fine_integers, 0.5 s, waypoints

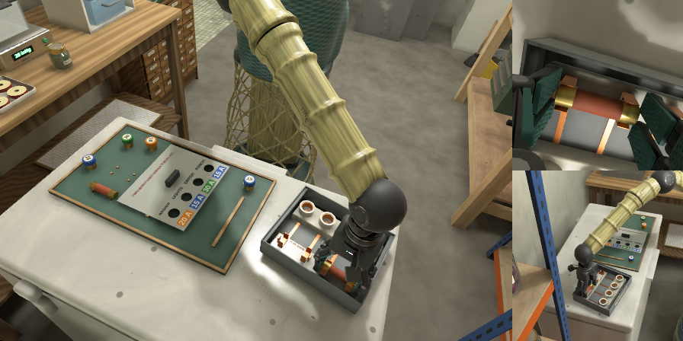R 843 287 51, 0 0 -100, -35 -94 0, 75. Base. Camera 1206 152 694, -67 -12 -73, -24 97 7
84306,28716,5083,-30898,5661,3,7542,0,0,0

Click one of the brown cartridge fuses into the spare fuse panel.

84229,28707,5155,-30899,5656,33,5590,-3,1,-1
